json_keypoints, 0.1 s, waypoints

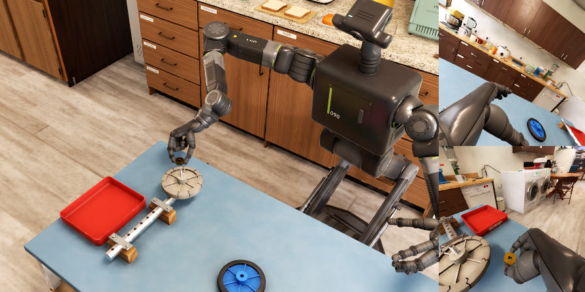R 537 -314 914, 51 36 -78, 58 -82 0, 13, tips 15 27 124, 15 65 125, 6 44 64, -10 41 57, -21 41 52. L 466 368 1074, 55 -76 -35, -83 -55 -10, 96, tips 15 12 123, 21 -106 124, 4 -106 125, -13 -107 122, -28 -104 102. Base. Camera 1184 543 1899, -52 -54 -66, -72 70 0
{"right": {"points": [476.1, -356.9, 1007.9, 527.2, -300.1, 913.9, 546.3, -327.1, 913.8], "thumb": [15.3, 26.7, 124.2], "index": [15.0, 65.4, 125.0], "middle": [6.3, 44.2, 64.0], "ring": [-9.5, 41.1, 56.8], "little": [-21.3, 40.8, 51.7]}, "left": {"points": [400.5, 459.3, 1116.3, 418.1, 336.3, 1068.3, 514.2, 400.3, 1079.6], "thumb": [15.0, 12.0, 123.1], "index": [21.1, -105.7, 124.2], "middle": [4.0, -106.2, 125.3], "ring": [-12.6, -106.9, 121.5], "little": [-28.2, -104.4, 102.2]}, "base": [0.0, 0.0, 0.000]}

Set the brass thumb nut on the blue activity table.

{"right": {"points": [469.3, -354.0, 972.8, 529.2, -308.5, 878.8, 538.9, -326.0, 878.7], "thumb": [16.5, 42.5, 120.1], "index": [17.5, 49.5, 120.1], "middle": [6.3, 45.0, 62.7], "ring": [-9.5, 41.1, 56.6], "little": [-20.9, 40.6, 51.9]}, "left": {"points": [401.1, 460.1, 1116.6, 418.8, 337.0, 1068.5, 514.9, 401.0, 1080.0]}, "base": [-0.4, -0.4, 0.000]}
